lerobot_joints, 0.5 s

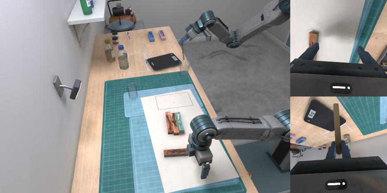R joints 15 39 124 13 -103 46, 551 -470 1130, 55 -41 -72, 60 80 0, 15. L joints 45 0 64 0 -109 0, 724 239 976, 0 0 -100, 0 100 0, 110. Torso joints 868. Camera 959 630 1714, -10 -75 -66, -98 20 -7
{"right_j1.pos": 14.7, "right_j2.pos": 39.4, "right_j3.pos": 124.1, "right_j4.pos": 12.5, "right_j5.pos": -102.6, "right_j6.pos": 45.7, "right_grip.pos": 14, "left_j1.pos": 44.9, "left_j2.pos": 0.0, "left_j3.pos": 63.7, "left_j4.pos": -0.1, "left_j5.pos": -108.5, "left_j6.pos": 0.0, "left_grip.pos": 100, "t1.pos": 867.7}

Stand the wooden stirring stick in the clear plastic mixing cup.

{"right_j1.pos": 6.8, "right_j2.pos": 35.2, "right_j3.pos": 117.2, "right_j4.pos": 6.4, "right_j5.pos": -89.4, "right_j6.pos": 45.4, "right_grip.pos": 0, "left_j1.pos": 44.8, "left_j2.pos": 0.0, "left_j3.pos": 63.7, "left_j4.pos": -0.1, "left_j5.pos": -108.5, "left_j6.pos": 0.0, "left_grip.pos": 100, "t1.pos": 867.7}
